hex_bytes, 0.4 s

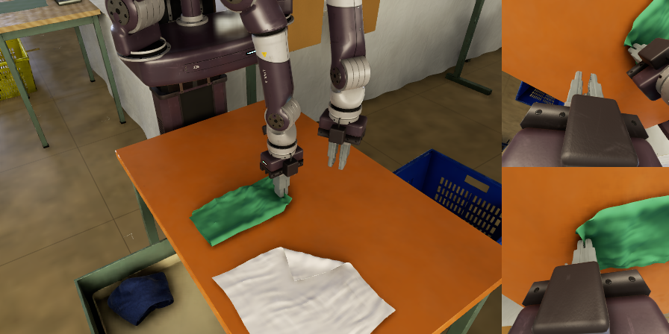R 58 665 748, 0 100 0, -85 0 -52, 2. L 188 569 737, -1 100 -1, -89 0 46, 15. Base. Camera 1481, -2 62 79, 100 3 0

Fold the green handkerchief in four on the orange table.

8088077DE800800800F7B800800800800800800D7C800800800
